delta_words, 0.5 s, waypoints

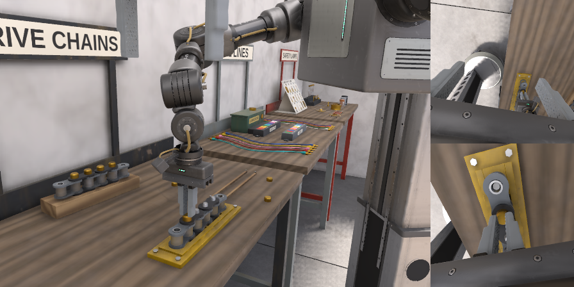R -56 353 725, 0 100 0, -89 0 45, 12. L -52 -9 377, 0 100 0, -83 0 56, 110. Base. Camera 440, 1 25 97, 100 -3 0

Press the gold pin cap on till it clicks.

R left 1 down 8 away 1 tipaway 0 open 1 L right 0 B500500500
